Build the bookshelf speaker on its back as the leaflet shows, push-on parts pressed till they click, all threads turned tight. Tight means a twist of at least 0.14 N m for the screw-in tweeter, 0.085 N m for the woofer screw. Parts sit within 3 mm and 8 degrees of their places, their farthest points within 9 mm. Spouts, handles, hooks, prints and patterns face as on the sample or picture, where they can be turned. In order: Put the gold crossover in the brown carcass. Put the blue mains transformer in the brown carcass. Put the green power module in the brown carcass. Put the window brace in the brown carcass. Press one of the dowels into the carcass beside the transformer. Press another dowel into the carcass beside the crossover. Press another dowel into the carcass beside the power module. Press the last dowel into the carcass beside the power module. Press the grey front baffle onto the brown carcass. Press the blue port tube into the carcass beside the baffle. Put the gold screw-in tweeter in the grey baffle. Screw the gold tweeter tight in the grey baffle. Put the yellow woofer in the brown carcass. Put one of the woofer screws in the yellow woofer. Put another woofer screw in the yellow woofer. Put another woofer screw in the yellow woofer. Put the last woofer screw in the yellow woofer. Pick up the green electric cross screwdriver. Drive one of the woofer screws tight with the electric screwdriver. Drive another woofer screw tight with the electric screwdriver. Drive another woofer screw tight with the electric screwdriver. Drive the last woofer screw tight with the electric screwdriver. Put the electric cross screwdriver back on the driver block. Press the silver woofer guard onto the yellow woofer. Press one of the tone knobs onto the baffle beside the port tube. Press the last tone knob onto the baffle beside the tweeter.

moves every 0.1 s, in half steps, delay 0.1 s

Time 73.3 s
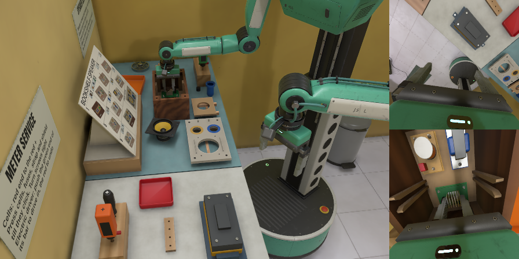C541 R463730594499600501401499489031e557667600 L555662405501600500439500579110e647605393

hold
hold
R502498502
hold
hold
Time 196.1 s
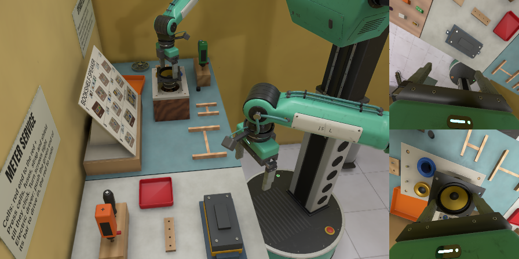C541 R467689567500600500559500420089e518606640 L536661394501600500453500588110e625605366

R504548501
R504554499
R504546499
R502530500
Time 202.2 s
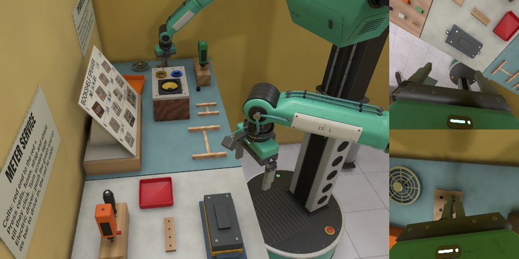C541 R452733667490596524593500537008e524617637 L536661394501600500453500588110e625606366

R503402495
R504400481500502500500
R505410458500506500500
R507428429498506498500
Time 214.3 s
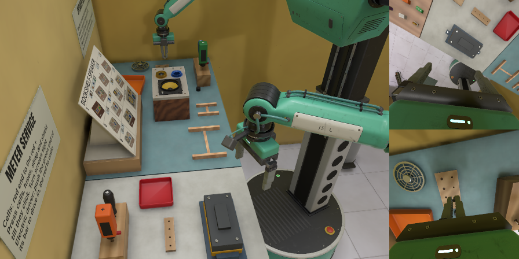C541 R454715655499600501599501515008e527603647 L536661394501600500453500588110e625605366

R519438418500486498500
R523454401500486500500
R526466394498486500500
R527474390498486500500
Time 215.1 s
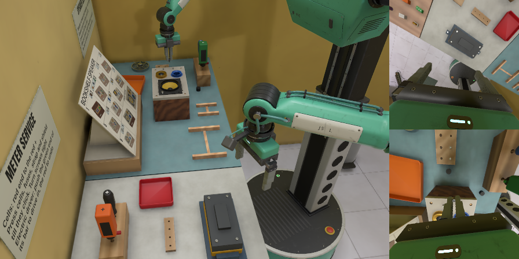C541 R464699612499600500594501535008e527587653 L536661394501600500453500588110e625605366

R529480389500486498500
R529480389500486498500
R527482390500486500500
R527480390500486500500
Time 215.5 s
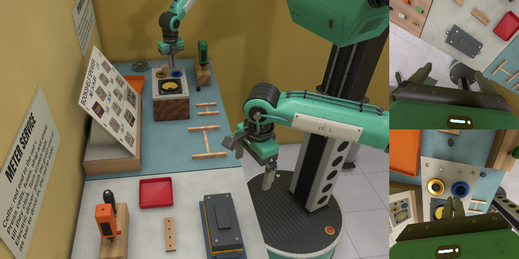C541 R470695588500600500589500546008e525594649 L536661394501600500453500588110e625605366

R527482392500486500500
R528490395500486500500
R526500404498488500500
R520518426498490500500
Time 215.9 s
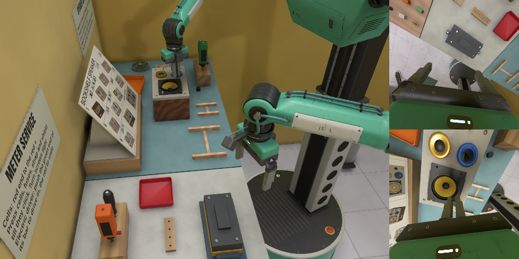C541 R475692567500600500584500554008e521606641 L536661394501600500453500588110e625605366

R513534450500490500500
R509540475
R505536493500496500500
R502522500
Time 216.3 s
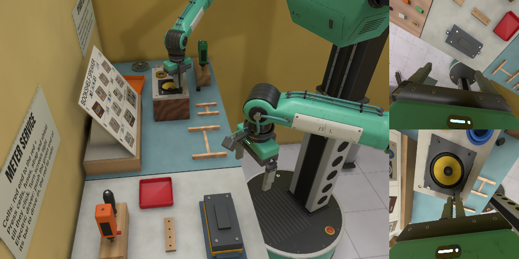C541 R478700555500600500580500559008e519616634 L536661394501600500453500588110e625605366

hold
hold
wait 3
R502498502
R503500503
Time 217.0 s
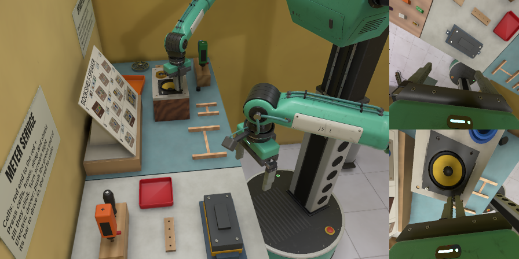C541 R478702555500600500580500560008e519617633 L536661394501600500453500588110e625605366

hold
hold
hold
R502502500
R502508500
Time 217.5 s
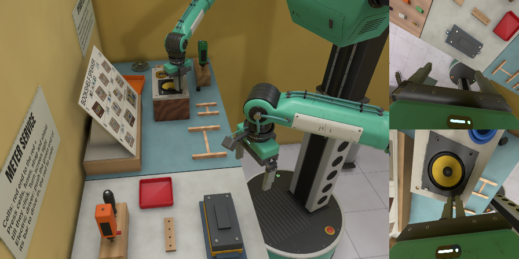C541 R478702555500600500580500560008e519617633 L536661394501600500453500588110e625605366

R502510500
R502508500
R502508500
R502506502
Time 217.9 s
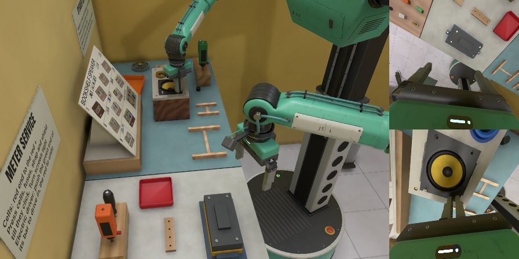C541 R478705555500600500580500560008e520618632 L536661394501600500453500588110e625605366

R502502502
hold
hold
R502500502500500500513
hold
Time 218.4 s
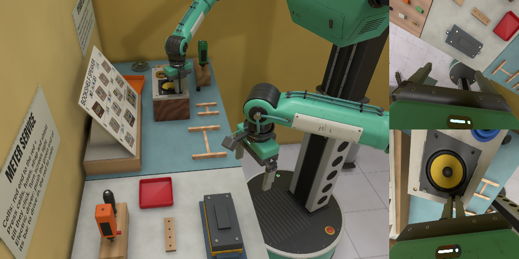C541 R478705555500600500580500560008e520619632 L536661394501600500453500588110e625605366

hold
hold
R502488500
R502470502500502500500
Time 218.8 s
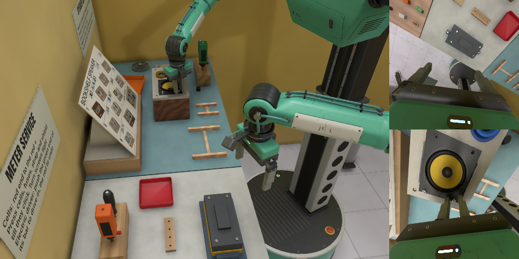C541 R478705555500600500580500560021e520619632 L536661394501600500453500588110e625605366

R498454511500506500500
R495442524500508500500
R490448547500510500508
R485466571500512500500
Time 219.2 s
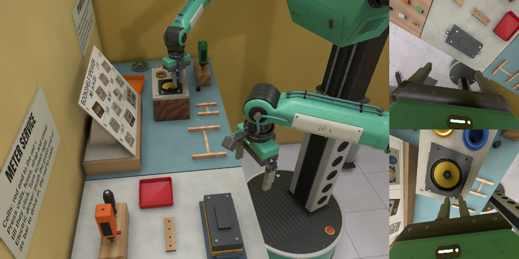C541 R477695558500600500583500556021e519614636 L536661394501600500453500588110e625605366

R481486590500512500500
R478504603500514500500
R477516610498516500500
R475522610500514500500
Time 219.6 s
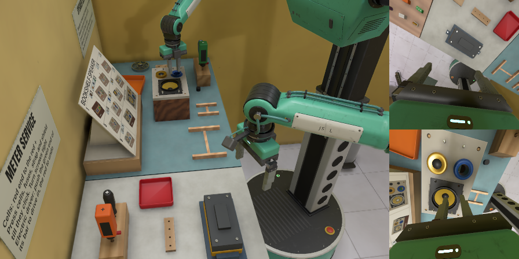C541 R472694579500600500588500548029e523601645 L536661394501600500453500588110e625605366

R475522608500514502500
R477522608500516502500
R477522608500516500500
R477524608500514500500
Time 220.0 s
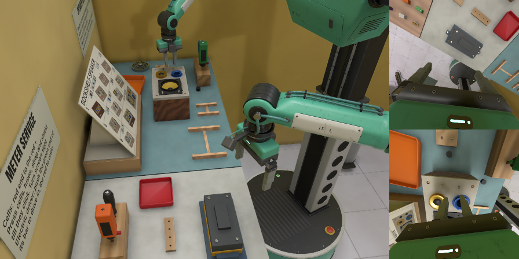C541 R466699603499600499593501537029e526592651 L536661394501600500453500588110e625605366

R477524610502514500500
R479522607502516500500
R478526605500516502500
R478536603500514502500
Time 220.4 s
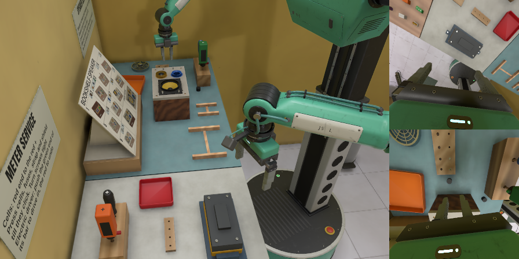C541 R460705627500600500597500526029e528590652 L536661394501600500453500588110e625605366

R482548592502514500500e494548481
R484562575502514500500
R489574552500512502500
R495584526500510502500
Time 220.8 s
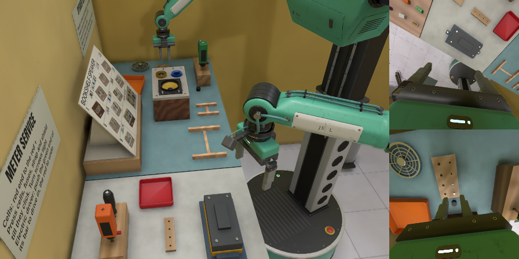C541 R455717647500600500599500515029e527600649 L536661394501600500453500588110e625605366

R500574508502506502500
R502554498
R501530496
R503512497
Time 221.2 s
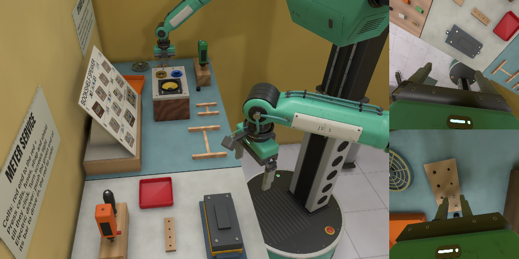C541 R455732649499600500599501511029e526615640 L536661394501600500453500588110e625605366

R504500499
R503496497500500500500
hold
R502504498
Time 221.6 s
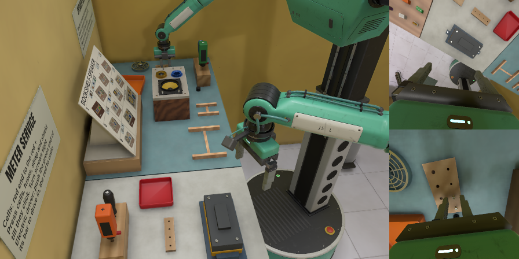C541 R455733649499600500599501511029e526617638 L536661394501600500453500588110e625605366

R500514498
hold
R502492500
R502490502
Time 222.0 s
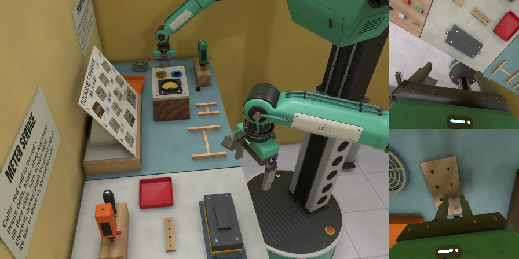C541 R455735649499600500599501511029e525619636 L536661394501600500453500588110e625605366

R502506500
R502512498500500500471
R502506498
hold
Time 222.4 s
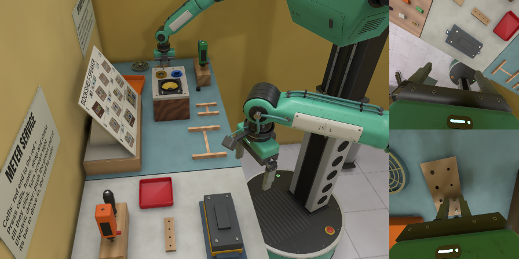C541 R454736649499600500599501511014e525620635 L536661394501600500453500588110e625605366

hold
R504498501
hold
R504488501
R502470500
R501444496500498500500
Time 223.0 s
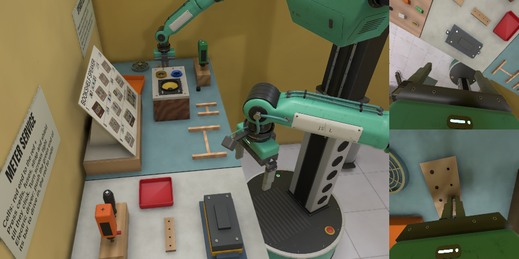C541 R455735649499600500599501511008e525620636 L536661394501600500453500588110e625605366

R502418491500494500500
R505406476498488500500
R504406452498484500500e498416539
R505416429500482500500
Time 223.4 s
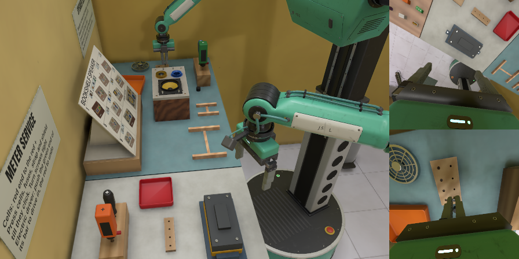C541 R455720646499600501599501516008e527605646 L536661394501600500453500588110e625605366

R505428411500480498500
R502440399498480498500
R503450395498480500500
R505454394500480500500
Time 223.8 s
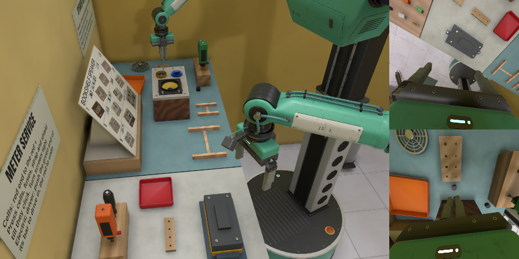C541 R455704628499600500595501531008e526592651 L536661394501600500453500588110e625605366

R505456394500482500500
R505456392498482500500
R504458390500480500500
R504470397500482500500
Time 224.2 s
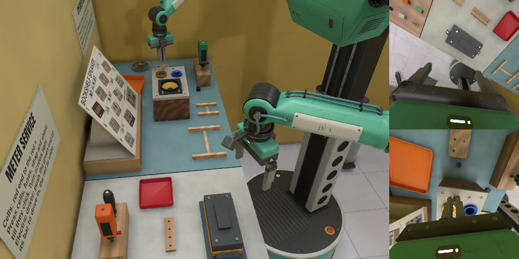C541 R456695604499600500590501544008e524593649 L536661394501600500453500588110e625605366

R505488405500484498500
R505512421500484498500
R502536446498486500500
R501546469498490502500
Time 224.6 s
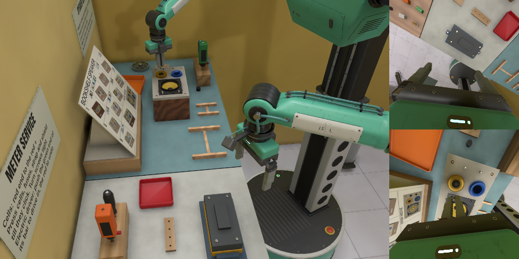C541 R457692584500600500583500556008e520602642 L536661394501600500453500588110e625605366

R503542487500494502500
R504528499
R504512501
hold
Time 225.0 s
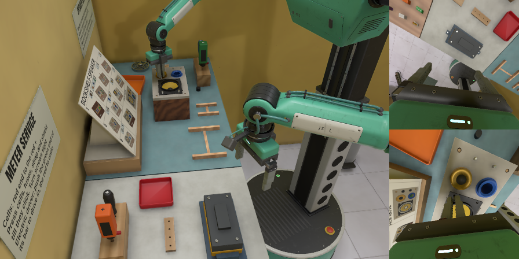C541 R457701579499600500580500560008e519609638 L536661394501600500453500588110e625605366

hold
hold
R502502500
R502508500
R502510500
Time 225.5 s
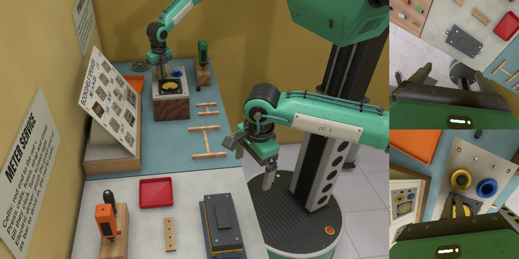C541 R457702579499600500580501560008e519609638 L536661394501600500453500588110e625605366

R502508500
R504506499
R504504499
R502502502
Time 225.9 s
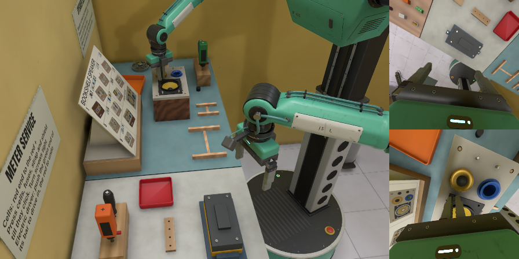C541 R457704579499600500580501560008e519610637 L536661394501600500453500588110e625605366

hold
hold
R502498500500500500513
hold
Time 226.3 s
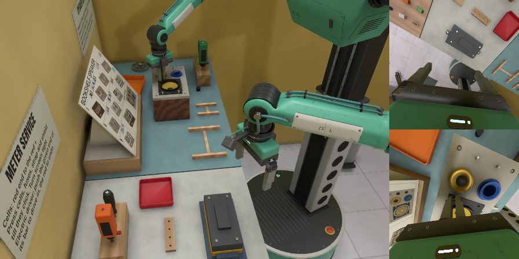C541 R457705579499600500580500560008e519611637 L536661394501600500453500588110e625605366

hold
hold
R502488502
R503470503500502500500
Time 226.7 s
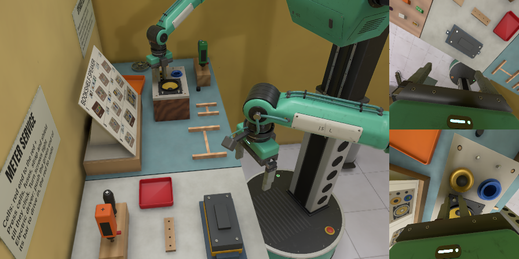C541 R457705579500600500580500560021e519611637 L536661394501600500453500588110e625605366

R501458512500506500500
R502456526500510500500
R502470553500514500508
R503490577500516500500
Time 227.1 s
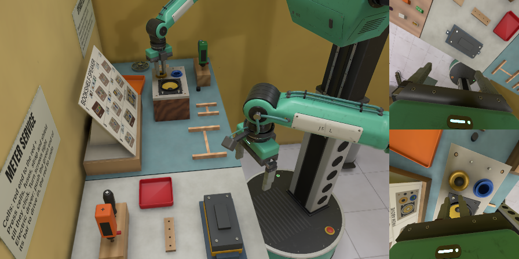C541 R457698582499600500583500556021e520605641 L536661394501600500453500588110e625605366

R501510596500520500500
R501522606500522500500
R502528610500522500500
R502528610500522500500
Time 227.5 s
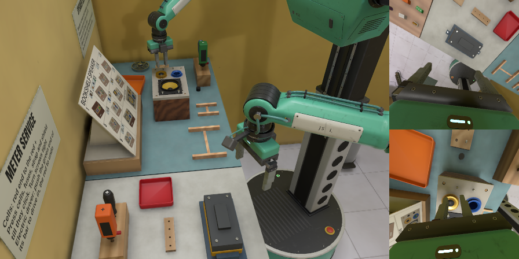C541 R456699602500600500590500544029e524597647 L536661394501600500453500588110e625605366

R501532606500522500500
R501540604500522502500
R500552594500522502500
R503566577500522500500e498546482
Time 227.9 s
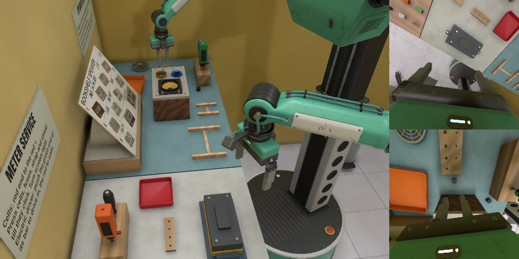C541 R456707626499600500596501528029e527595650 L536661394501600500453500588110e625605366

R504578554502520500500e493562471
R502584528502514502500
R502576508500508502500
R502556500500504500500
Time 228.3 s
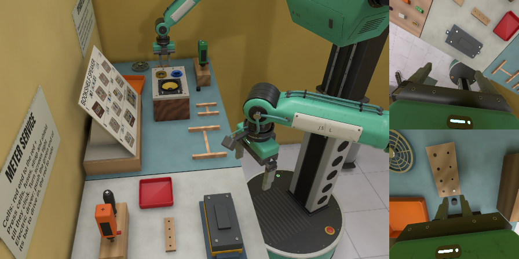C541 R456724640500600500599500513029e526608644 L536661394501600500453500588110e625605366

R503530497
R502510498
hold
hold
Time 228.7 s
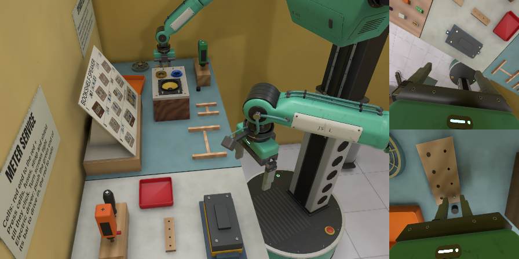C541 R455733640500600500599500511029e526616639 L536661394501600500453500588110e625605366

R504496499
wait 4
R502496498
hold
hold
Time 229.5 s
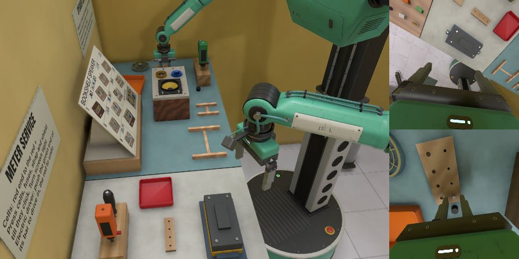C541 R456732640500600500599500512029e526616639 L536661394501600500453500588110e625605366

hold
R504508499
R504516499
R502506500
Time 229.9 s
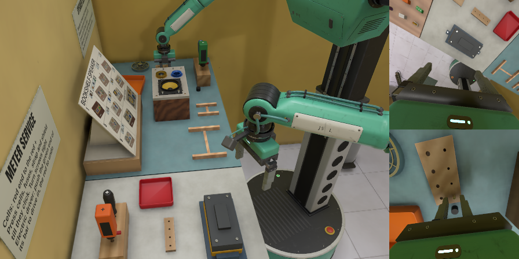C541 R456734639500600500599500512029e526616639 L536661394501600500453500588110e625605366

R502490500
R504498499
R504512499502500502471
R502510500
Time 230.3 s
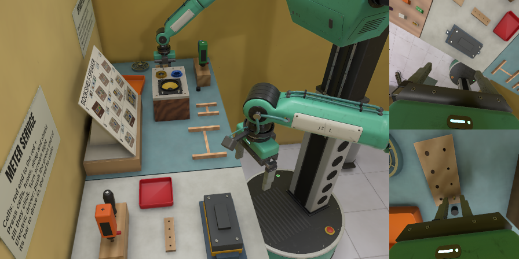C541 R456735640500600500599500512028e526617638 L536661394501600500453500588110e625605366

R502502500500500500500
hold
R502494500
R502478500
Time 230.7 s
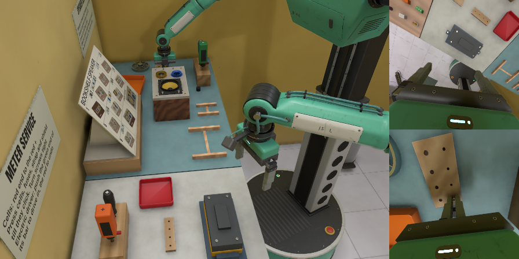C541 R456736640500600500599500512008e526619637 L536661394501600500453500588110e625605366

R502454502
R504424499
R503400495
R509396477
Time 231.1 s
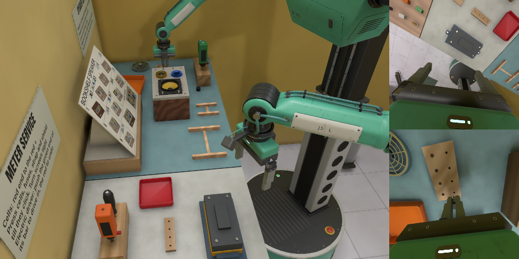C541 R456724640499600501599501512008e527610643 L536661394501600500453500588110e625605366

R515404456
R524418431
R529432410
R534448396
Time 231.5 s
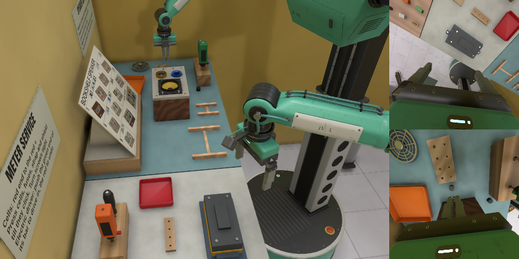C541 R459704628499600501599501512008e528592652 L536661394501600500453500588110e625605366

R537460389
R538466387
R536468387
R535472392
